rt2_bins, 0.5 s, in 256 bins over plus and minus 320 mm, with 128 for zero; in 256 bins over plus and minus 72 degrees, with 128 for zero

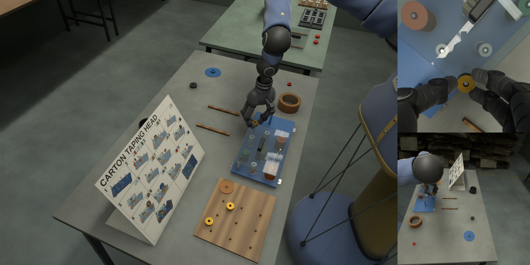R 587 -88 101, 0 0 -100, 94 33 0, 16, tips 0 -20 176, 15 20 178, -15 18 178. Base. Camera 760 756 903, 5 -69 -73, -100 -8 0

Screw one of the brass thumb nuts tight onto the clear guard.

0 128 128 128 128 128 155 217 128 122 130 128 133 130 128 134 130 128 128 128
